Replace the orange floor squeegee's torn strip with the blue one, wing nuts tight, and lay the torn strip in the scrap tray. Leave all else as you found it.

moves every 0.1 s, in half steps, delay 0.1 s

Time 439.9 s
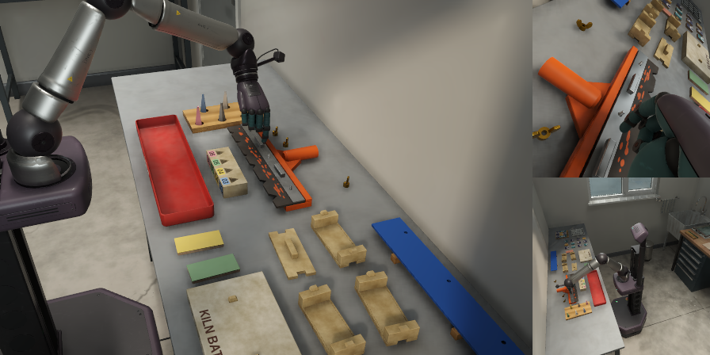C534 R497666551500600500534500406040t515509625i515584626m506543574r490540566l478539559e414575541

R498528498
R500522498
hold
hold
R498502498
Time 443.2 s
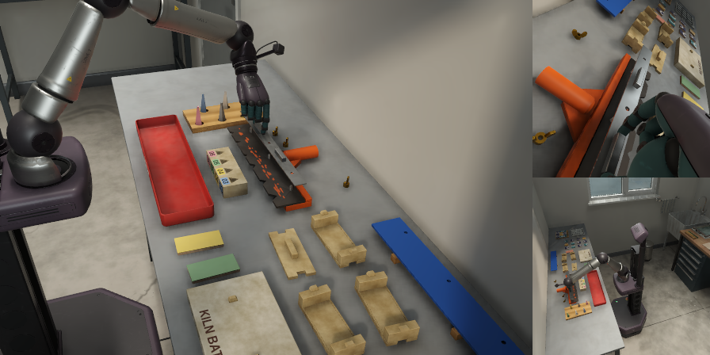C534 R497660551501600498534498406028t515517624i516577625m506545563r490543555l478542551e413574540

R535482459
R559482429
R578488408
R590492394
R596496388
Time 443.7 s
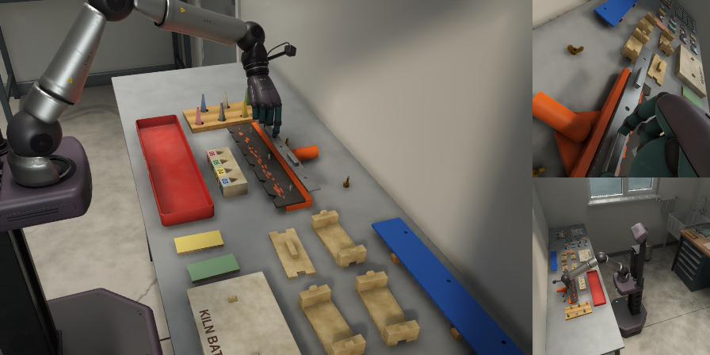C534 R508658539500600498534498406028t515517624i516577625m506545563r490543555l478542551e418576536

R598498384
R598498384
R598498382502500498500
R598500386
R592518392
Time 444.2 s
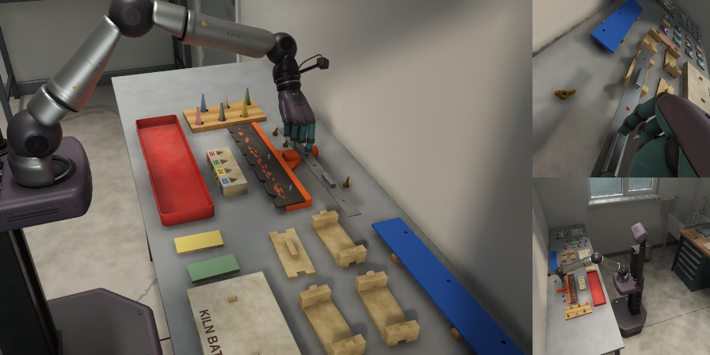C534 R528658517500600499534499406028t515517624i516577625m506545563r490543555l478542551e431583529

R580542406
R553566435
R529578463e542546483
R510572484
R502562494
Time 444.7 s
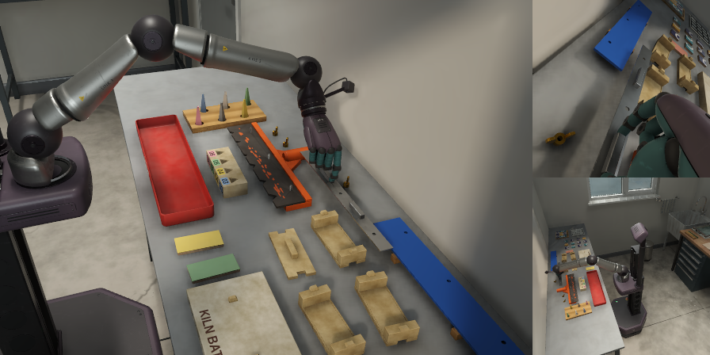C534 R539669505500600499534499406028t515517624i516577625m506545563r490543555l478542551e441593523

R500546498
R498534500500502500500t502515498i501486498
R498520500t500505499i500495499
Rt500499500i500501500
Rt500497500i500503500
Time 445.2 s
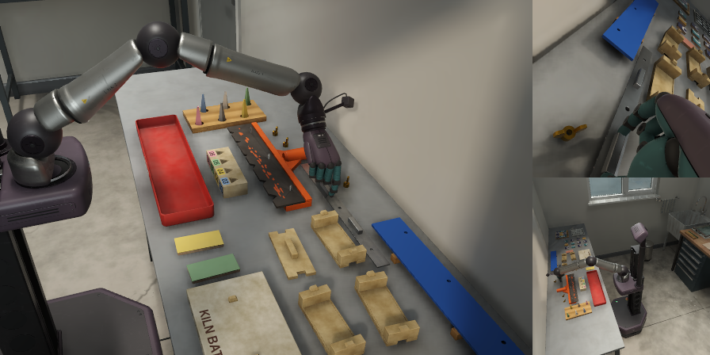C534 R539676505500600499533499406030t515516624i515578625m506545563r490543555l478542551e442596523

Rt500495500i500505500
hold
Ri500502500m500499502r500499502l500499501
Rm500499506r500498504l500498504
Rm500498507r500496505l500499503
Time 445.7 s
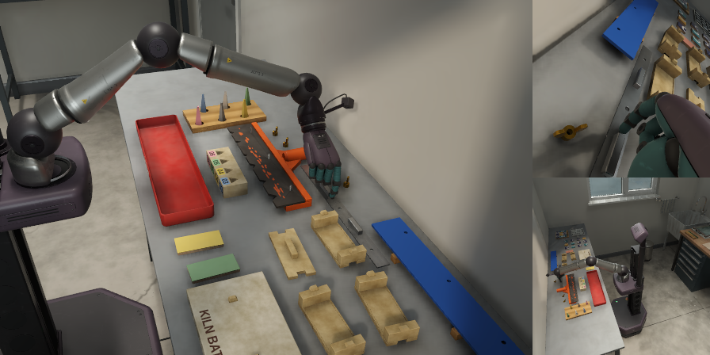C534 R539676505501600499533499406036t515512624i515582625m506544565r490542557l478541552e442596523

Rm500499507r500498506l501499505
Rm500500506
Rl500500503
Rr500500502l500500502
Rr500500502l500500502
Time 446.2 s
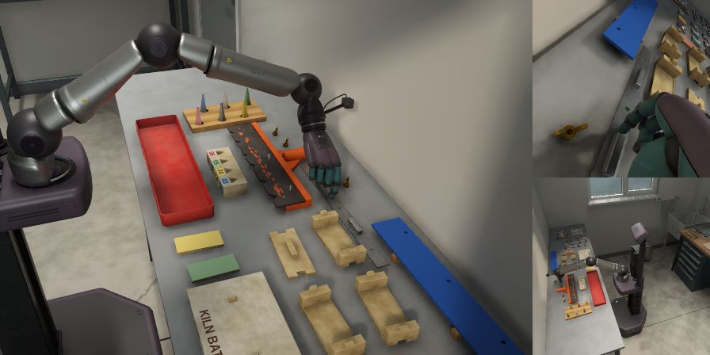C534 R539676505501600499533499406036t515511624i515582626m506544574r490540564l478540558e442596524

Rr500500502
R498494500r500500502
R498480500
R498462500l500499501
R498442500
R498432498
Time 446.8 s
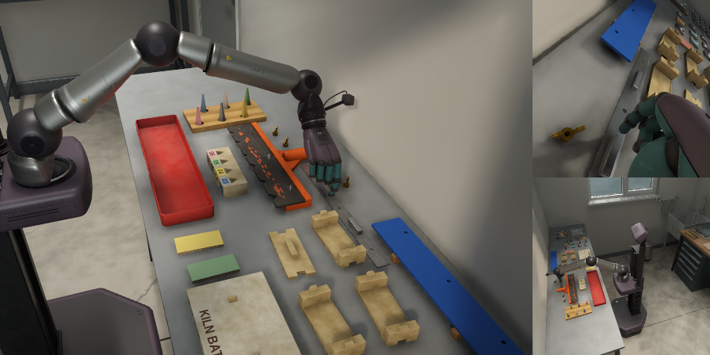C534 R539672505501600499533499406036t515511624i515582626m506544574r490540566l478539560e442594523

R498444498
R498466498l501500500
hold
hold
hold
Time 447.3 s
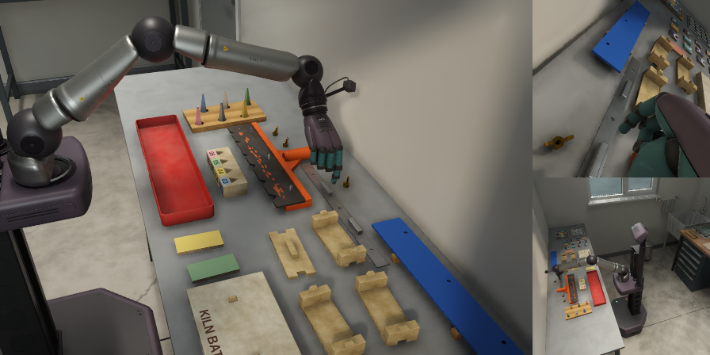C534 R539665505501600499533499406036t515511624i515582626m506544574r490540566l479539560e440592523

hold
Rt500499500i500501500m500500501
Rt500494501i501507501m499501512
Rt500486501i504512501m499509532
Rt500481500i507519500m499538547
Rt500483498m501559538
Ri503511498m501553519
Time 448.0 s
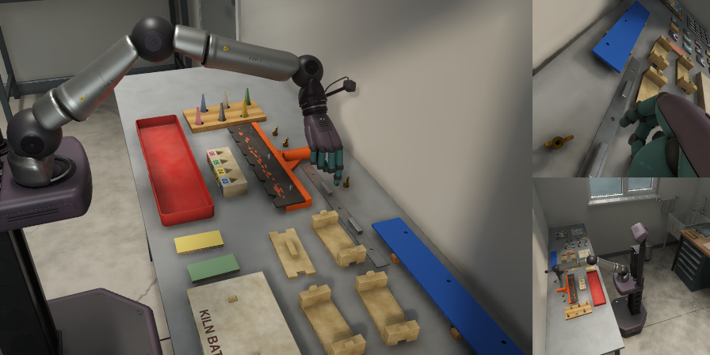C534 R539665505501600499533499406070t515495625i520598626m505563616r490540566l479539560e440592523

Ri502505499m501527502
Rm500510499
hold
R492494504500494500500t500511501i501489501m500488500
R482484512500486500500t500514501i500488501m500487500
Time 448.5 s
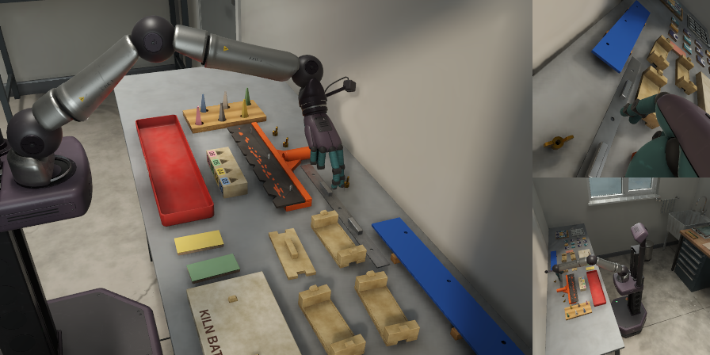C534 R539665505501600499533499406096t515488623i523606624m506605625r490540566l479539560e440592523

R470480519498476498500t500514501i500487500m500488500
R461482525498464498500t500506500i500491500m500495500
R457490527498456498500t500505500i500495500m500495500
R455496529498452498500i500499500m500498500
R453498531498450498500t501511500i500497500m500495500r500501498l500501498
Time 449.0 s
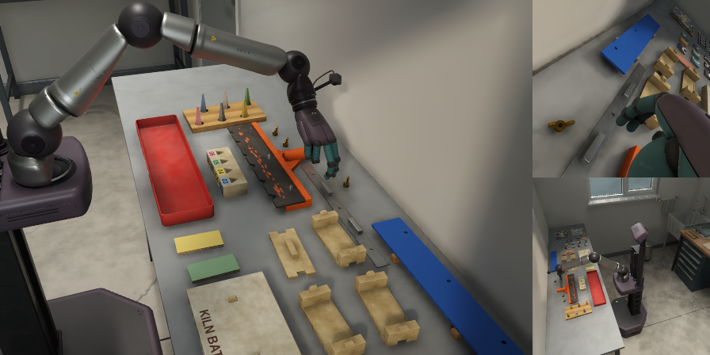C534 R534663508502600498548498412070t515504625i524588626m506590625r490540566l479539560e433584523

R453498531498450498500t500503500i500498500m500498500r500500499l500501500
R453498531498450500500t500508500i500494500m500495500r500500498l500500498
R453498531498450500500t500495500i500501500m500501500r500500501l500499501
R453500531498448498500
R453500531498448498500l500500501
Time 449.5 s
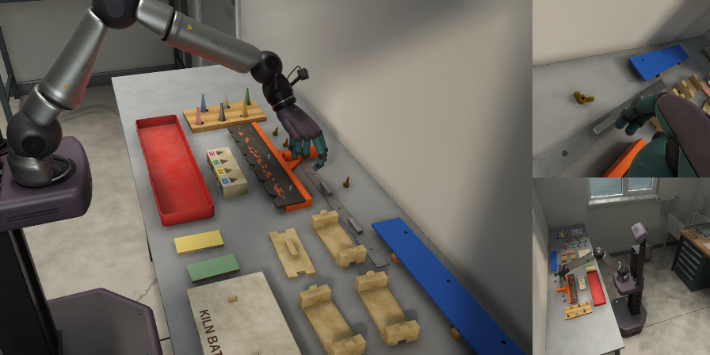C534 R525663515503600497577496436060t515510625i524585626m506586625r490540565l479539559e420571521

R453498529498448498500
R453498531500450498500
R455498529500450498500
R455498529500450496500
R455498529500450496500
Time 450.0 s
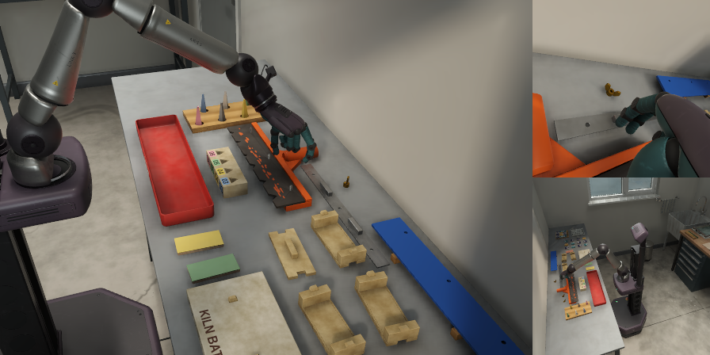C534 R517663521505600498592494462066t515506625i524587626m506588625r490540566l479539559e413566517

R453498529500450498500
R453500529500450498500
R453500529500448498500
R455502529500448498500
R455504529500450498500
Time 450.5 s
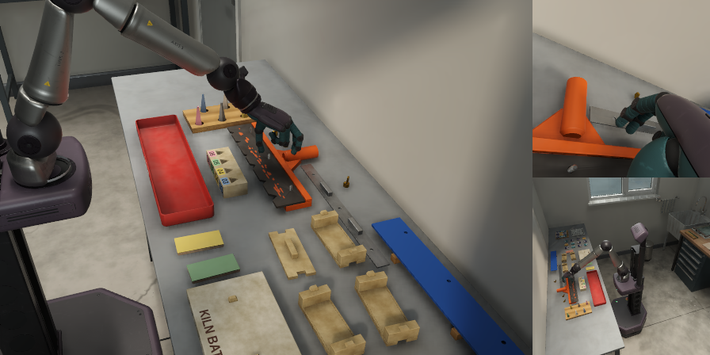C534 R508663527507600500600493499066t515506625i524587626m506588625r490540566l479539559e406562507

R459512525500450498500
R468524519500450498500
R478526514502456496500
hold
hold
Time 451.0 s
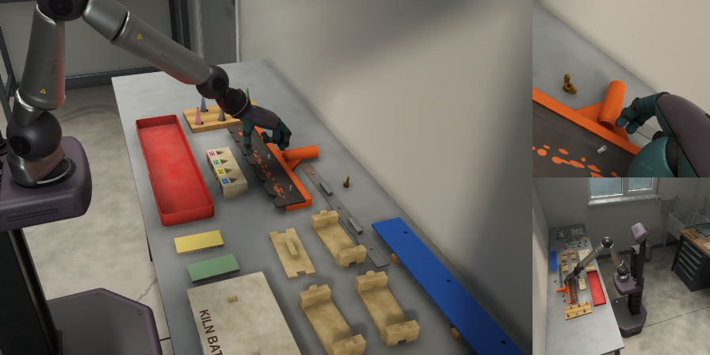C534 R501666532508600502595491531066t515506625i524587626m506588625r490540566l479539559e407563492

hold
hold
hold
hold
R496508500
R494518502500500502500
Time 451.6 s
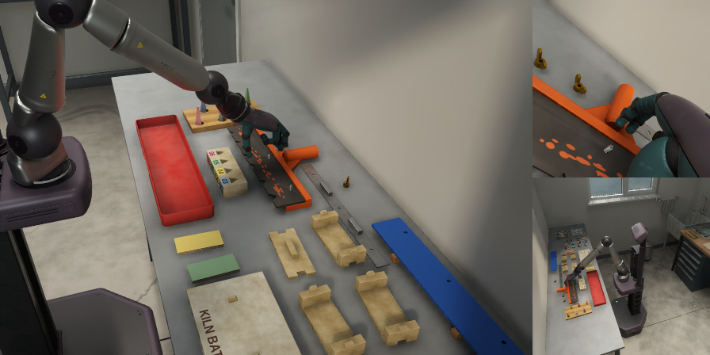C534 R501667532509600503593490534066t515506625i524587626m506588625r490540566l479539559e408564491

R494524502
R496526502500500500500
R496522500
R496520500
R496516498502500496500
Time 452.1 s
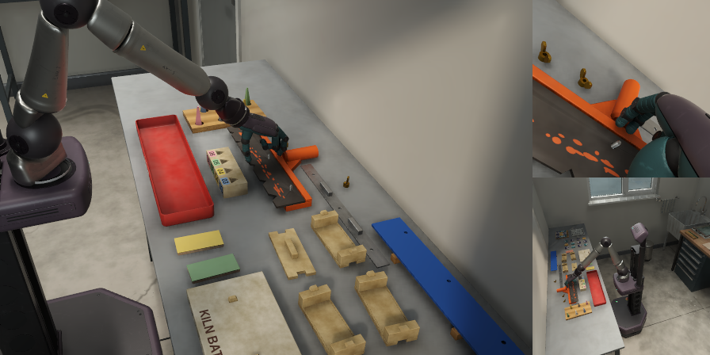C534 R500671533509600503593491534066t515506625i524587626m506588625r490540566l479539559e410564493

R496512498
R494510496502500494500
R492510496502500492500
R492510496502500490500
R490512496504500490500t499499500m500499501
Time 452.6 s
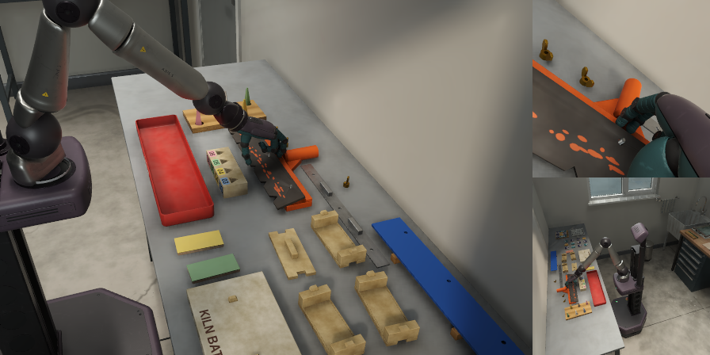C534 R500673533513599505593486534065t515507625i524587626m506588625r490540566l479539559e409564495

R490512496504500488500m501498501
R492510496506500486500
R492506498506500484500m500499500e497496534
R494500498506500482500t501507500i500497500m500497500r500500499l500500499
R494498498506500486500r500500497l500500497
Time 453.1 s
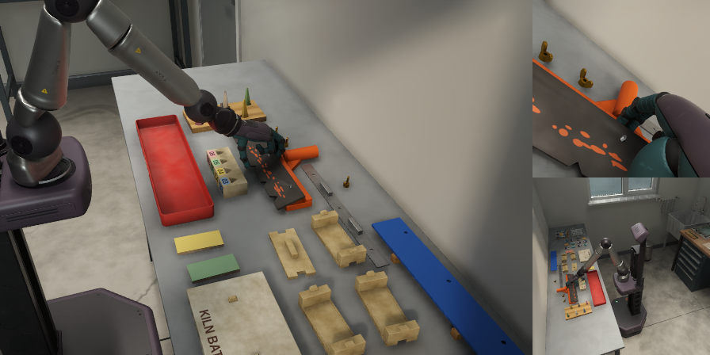C534 R499674532522597508591477534069t515505624i524589625m506590625r490540566l479539559e409563501

Ri500496500l501500497
Rm500497500r500500497
Rr500500497l501501498
hold
Rr500501498l500501498
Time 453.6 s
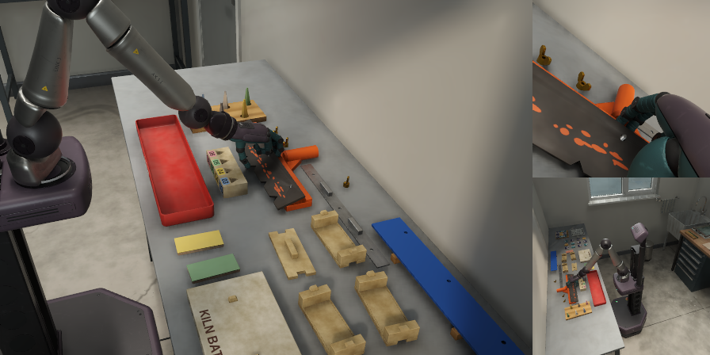C534 R499674532526596510590472533067t515506624i524589625m506589626r490540561l479540555e409563502

Rt501507500i499495500
Rt501514500i499492500m500493499r499501498
R498496500500500500500t502519499i499489500m500491499r499501498l500501498
R500494500496500510500t502519499r500501497
R502490502492500520500t502519499i500489500m499490499l500501498
R504488500489500528500r500501498
R504486500487500532500t501518499m500491499l500500499
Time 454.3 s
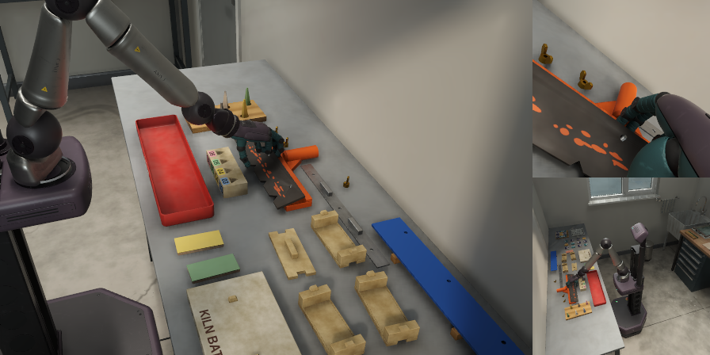C534 R499673533518598507592480534066t515507625i524588625m506588626r490542557l478542552e408563498

R506484498487500532500i499490500m500492499r499501499l500500499
R504484500487500532500t501518499
R502482500492500524500t501517499i499491500
R500480500m500493499
R498478500
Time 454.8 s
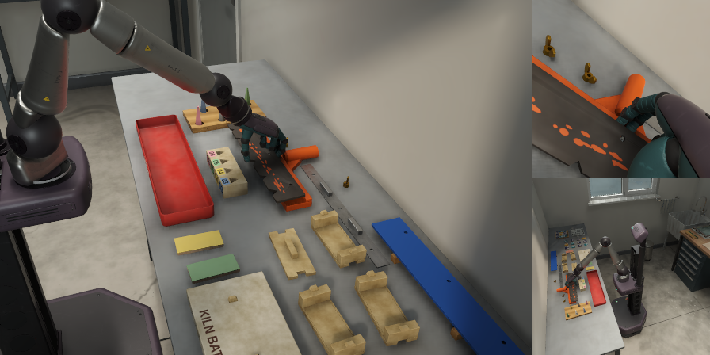C534 R499671532500600500594500535066t515507625i524588625m506588625r490543556l478542551e411566488

R498476500
R498470500
R498468498
R498472500
hold
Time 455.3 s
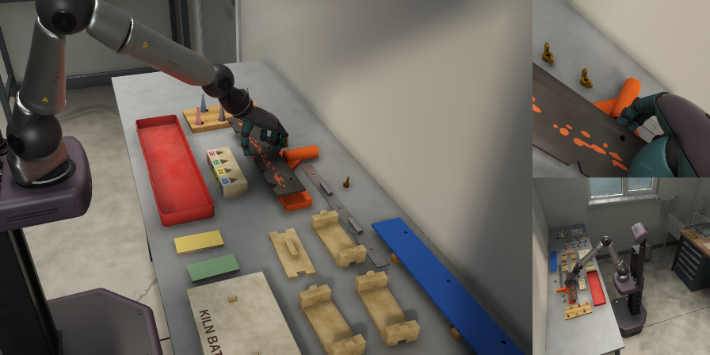C534 R499666532499600500594501535066t515507625i524588625m506588625r490543556l478542551e409565487

hold
hold
hold
R500484498
R498468498
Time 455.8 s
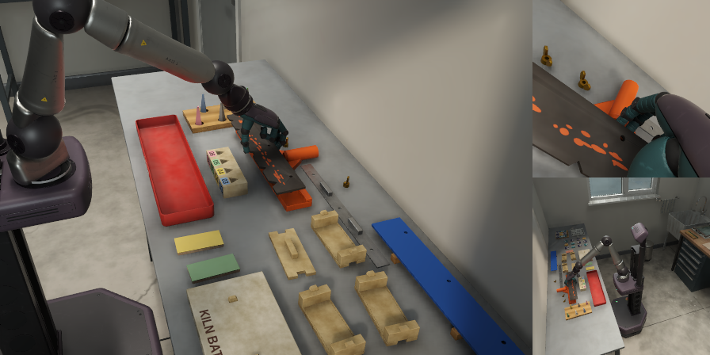C534 R499665532499600500594501535066t515507625i524588625m506588625r490543556l478542551e408565486

R496446502
R490430510
R469426535e454478511
R447432563e445472529
R426452589e443470547
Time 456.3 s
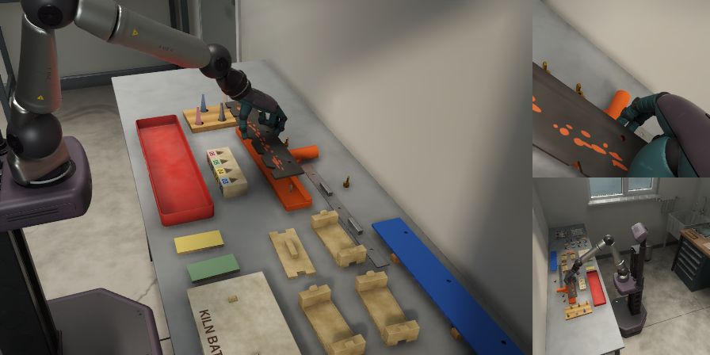C534 R496653536500600500594500535066t515507625i524588625m506588625r490543556l478542551e401561488

R412470606e445472557
R406486614
R404492616
R404494616
R404496614
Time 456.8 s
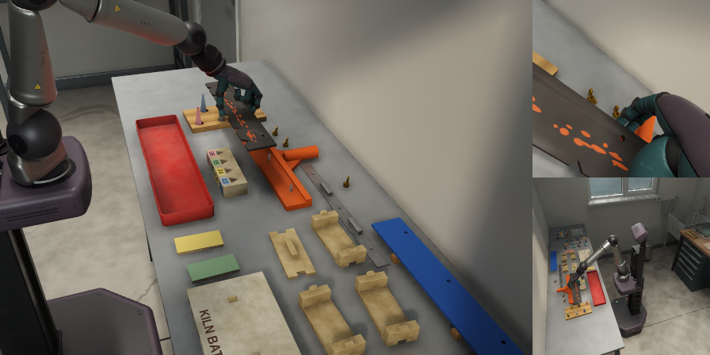C534 R479649558500600500594500535066t515507625i524588625m506588625r490543556l478542551e391557499

R402496616
R402496614
R402494616
R404494614
R404494616502500500500e519506530
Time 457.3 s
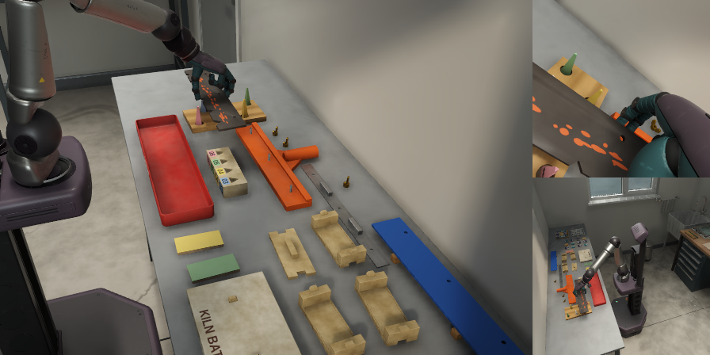C534 R461649581500600499594501535066t515507625i524588625m506588625r490543556l478542551e388556506

R404494616e529510537
R404494616e535512543
R402494614e539516553
R402494616
R402494614
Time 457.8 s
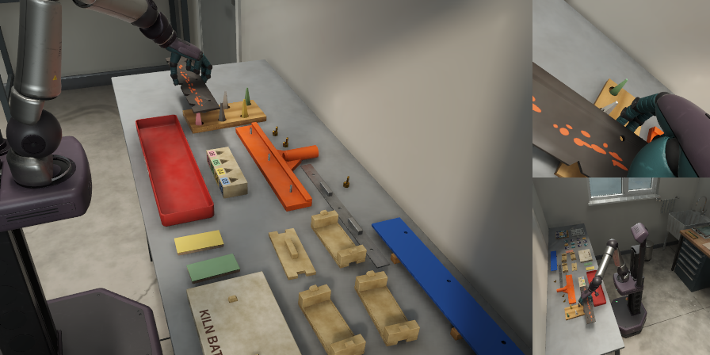C534 R442648604500600500594500535066t515507625i524588625m506588625r490543556l478542551e395558515

R404496614
R404496614
R404496614
R404494612e520540600
R410496604e514542596
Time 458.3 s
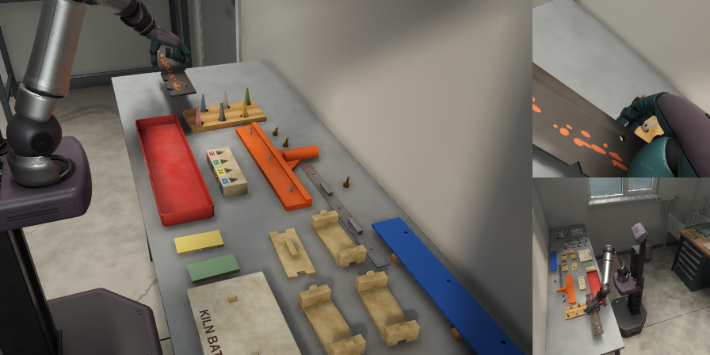C534 R426648624500600500594500535066t515507625i524588625m506588625r490543556l478542551e400563527

R420496590
R445496561
hold
R488496510
hold
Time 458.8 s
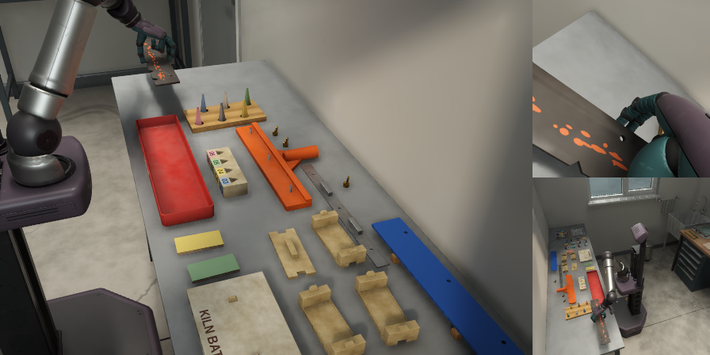C534 R414648639500600500594500534066t515507625i524588625m506588625r490543556l478542551e401569542

hold
hold
B500498500
B499492500
B498482499
B496472499
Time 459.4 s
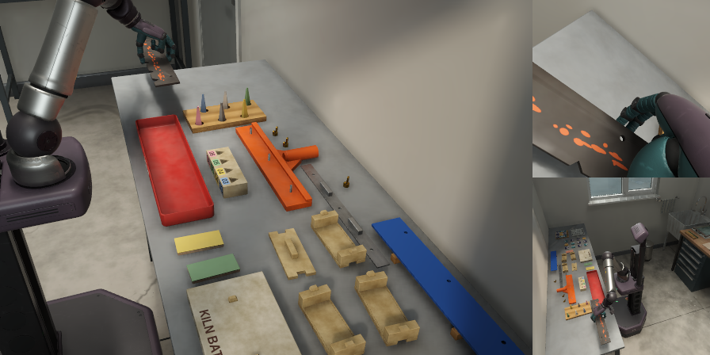C534 R415648636500600500594500535066t515507625i524588625m506588625r490543556l478542551e402569539

B495463499
B494455499
B493448498
B492442498
B491437498
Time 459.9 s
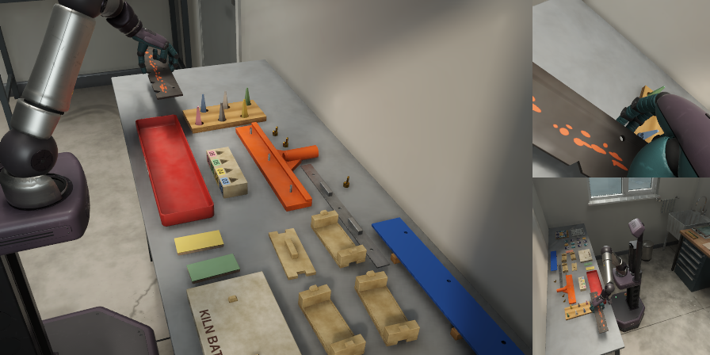C534 R421648611500600500594500534066t515507625i524588625m506588625r490543556l478542551e408569515

B491433498
B491431498
B491429498
B490429498
B490431498
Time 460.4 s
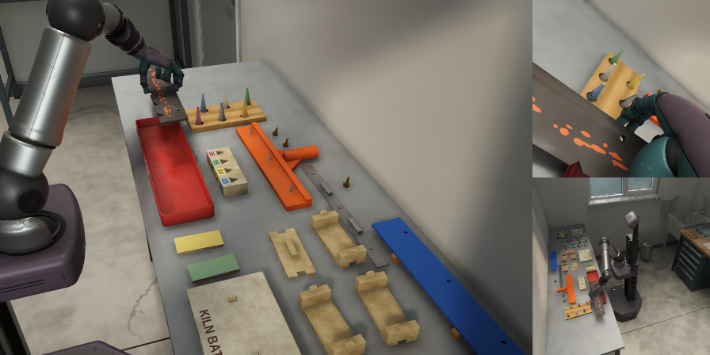C534 R429648579500600500594500533066t515507625i524588625m506588625r490543556l478542551e414569486

B491434498
R498498500 B492437498
B492442498
B493449498
R498498498500500498500 B494456498
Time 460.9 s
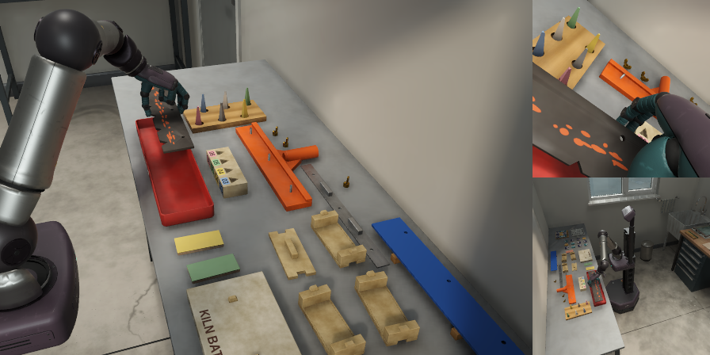C534 R437648545500600500594500533066t515507625i524588625m506588625r490543556l478542551e421569452

R498498500 B495464499
B496473499
Ri500491500m499493499r500500499 B498483500
B499492500
hold
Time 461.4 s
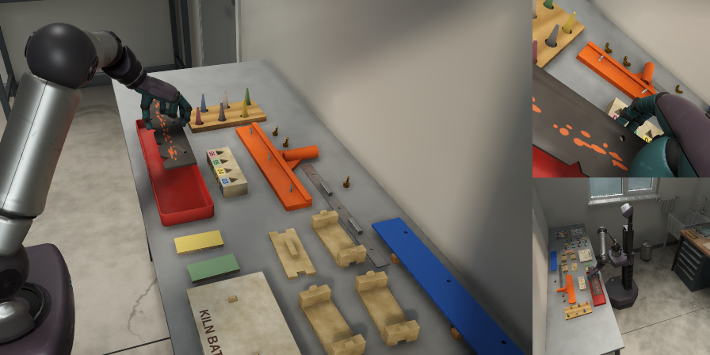C534 R440648530500600500595500532066t515507625i524588625m506588625r490543556l478542551e425569434

hold
hold
hold
R500524490
R500552486
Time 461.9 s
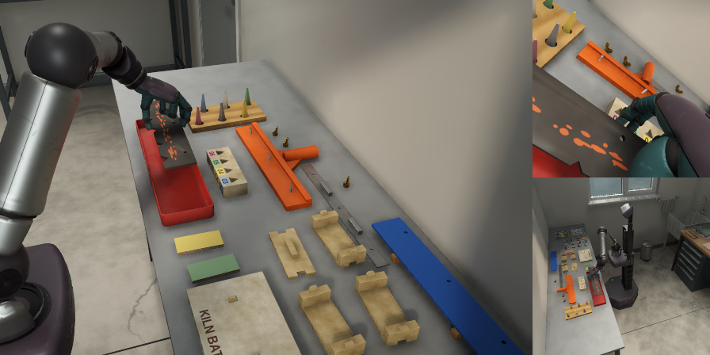C534 R440648530500600500595499532066t515507625i524588625m506588625r490543556l478542551e425569434

R500574486
R500576488
R498554492
R498530496
R498510496
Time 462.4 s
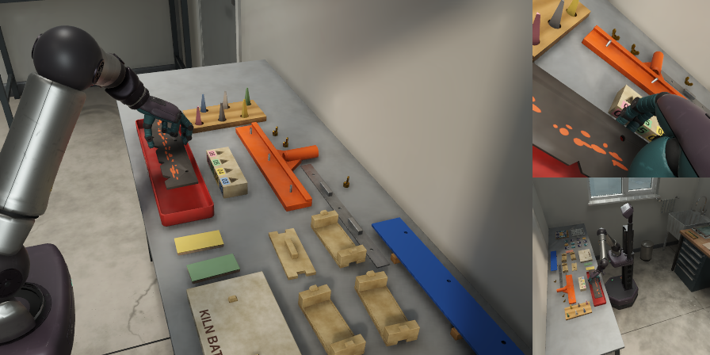C534 R440660529500600500595500532066t515507625i524588625m506588625r490543556l478542551e426571437

hold
R498498498500500502500
hold
hold
hold
